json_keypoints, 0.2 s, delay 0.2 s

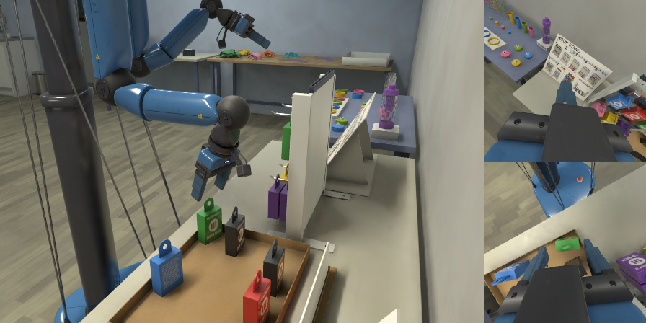R 278 -314 892, -25 27 -93, 73 68 0, 71. L 511 194 1196, 84 -4 -54, 0 -100 8, 0. Base. Camera 258 -1136 1301, 12 92 -38, 99 -13 0
{"right": {"points": [308.4, -346.5, 1003.8, 244.5, -345.0, 892.5, 311.4, -282.9, 892.3]}, "left": {"points": [409.9, 199.4, 1260.9, 510.6, 184.2, 1196.7, 510.7, 204.2, 1195.2]}, "base": [0.0, 0.0, 0.000]}

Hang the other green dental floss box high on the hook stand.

{"right": {"points": [309.4, -346.2, 965.0, 245.6, -343.8, 853.7, 313.3, -282.7, 853.5]}, "left": {"points": [410.0, 199.5, 1260.9, 510.7, 184.2, 1196.7, 510.8, 204.5, 1195.1]}, "base": [-0.1, 0.0, 0.000]}
